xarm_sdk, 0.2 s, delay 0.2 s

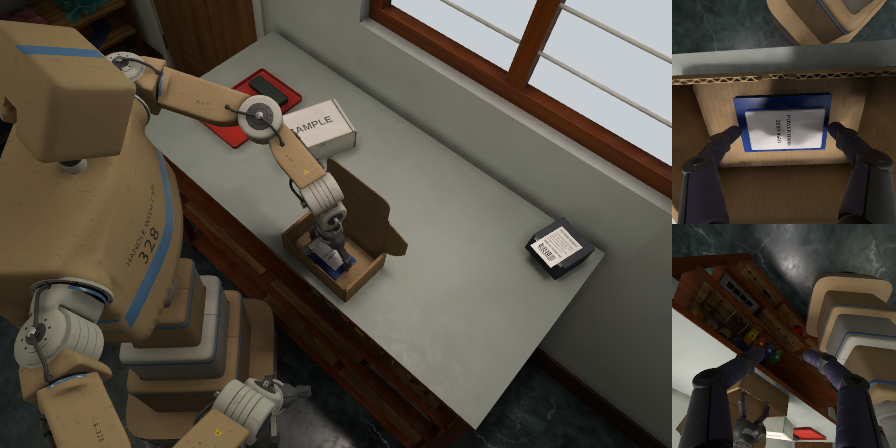R 343 -287 147, 14 31 -94, -99 0 -15, 45, tips 0 -31 146, 0 31 146. L 454 93 34, 4 4 -100, -69 72 0, 102, tips 0 60 146, 0 -59 147. Base. Camera 414 -541 1227, 4 52 -85, 100 -4 2
right.set_servo_cartesian([343.2, -287.2, 146.8, -171.2, 18.0, -87.2])
right.set_gripper_position(303)
right.move_thumb(0.0, -31.0, 146.0)
right.move_index(0.0, 30.5, 146.4)
left.set_servo_cartesian([453.7, 92.8, 34.1, 179.8, 3.0, -136.3])
left.set_gripper_position(686)
left.move_thumb(0.0, 59.6, 146.2)
left.move_index(0.0, -58.8, 147.1)
base.move(0.0, 0.0, 0.0)

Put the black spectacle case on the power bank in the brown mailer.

right.set_servo_cartesian([343.2, -287.3, 146.8, -171.2, 17.9, -87.2])
right.set_gripper_position(304)
right.move_thumb(0.0, -31.2, 145.7)
right.move_index(0.0, 30.6, 146.3)
left.set_servo_cartesian([452.0, 90.8, 82.4, 179.8, 3.1, -136.2])
base.move(-0.1, 0.2, 0.0)
